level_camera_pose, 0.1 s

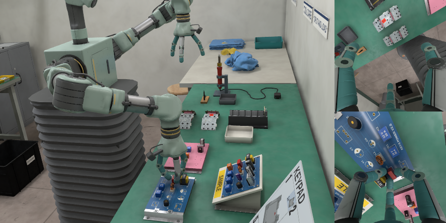R -25 594 924, 0 100 0, -26 0 97, 21, tips 0 -18 147, 16 10 147, -16 8 146. L 56 327 1494, 0 100 0, -26 0 -97, 142, tips 0 82 147, 71 -41 147, -71 -41 147. Base. Camera 637, -3 37 93, 100 8 0
R494648481500600500474500597021t500500500i500500500m500500500 L514582624500600500474500403142t500500500i500500500m500500500 B500500500

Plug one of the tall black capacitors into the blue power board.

R494644483500600500473500596023t500499500i501501500
